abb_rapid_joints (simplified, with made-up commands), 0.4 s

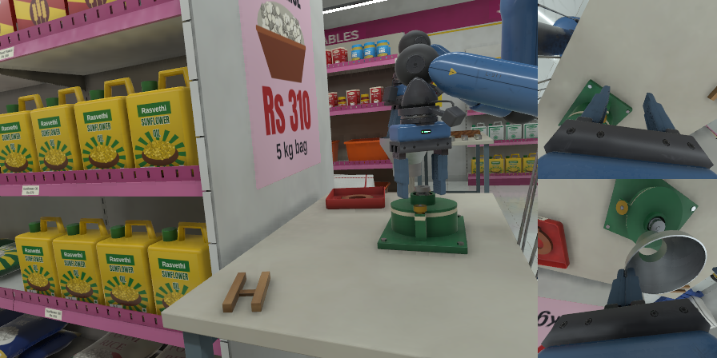R joints -27 -6 135 2 -112 -6, 370 -59 1083, 23 15 -96, -56 83 -1, 4. L joints -1 -21 132 0 -110 -60, 294 212 994, 0 0 -100, 87 49 0, 60. Torso joints 830. Base. Camera 246 954 1140, 43 -89 -14, -90 -42 -9
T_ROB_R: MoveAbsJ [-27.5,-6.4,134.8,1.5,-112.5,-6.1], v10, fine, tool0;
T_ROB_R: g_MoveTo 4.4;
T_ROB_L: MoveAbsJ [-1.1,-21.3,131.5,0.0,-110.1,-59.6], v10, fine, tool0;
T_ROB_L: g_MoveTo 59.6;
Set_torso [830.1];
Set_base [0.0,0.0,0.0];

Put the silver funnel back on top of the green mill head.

T_ROB_R: MoveAbsJ [-31.8,-12.7,134.6,1.4,-106.2,-5.0], v150, fine, tool0;
T_ROB_R: g_MoveTo 0.0;
T_ROB_L: MoveAbsJ [-1.0,-21.3,131.4,0.0,-110.1,-59.7], v10, fine, tool0;
